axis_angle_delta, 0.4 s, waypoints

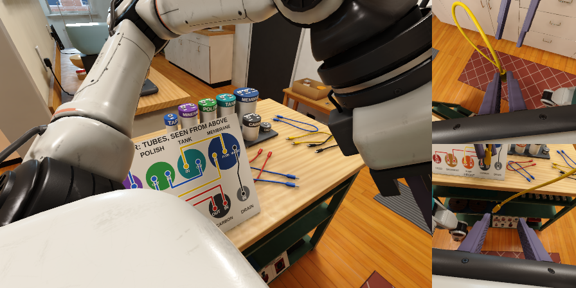R 400 -87 285, 5 72 -69, 100 -7 1, 56. L 353 44 340, 33 -55 -77, -86 -51 -1, 12. Base. Head 59 36. Camera 114 75 519, 42 69 -59, 86 -52 0

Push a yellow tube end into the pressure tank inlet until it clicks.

right position: 0.1 0.0 0.0; rotation: -0.15 0.97 0.20 0.1
left position: 0.1 0.0 0.0; rotation: -0.17 0.94 -0.30 0.1; gripper: 0.0
base: 9.6 0.0 -0.1
head: -0.1 0.0
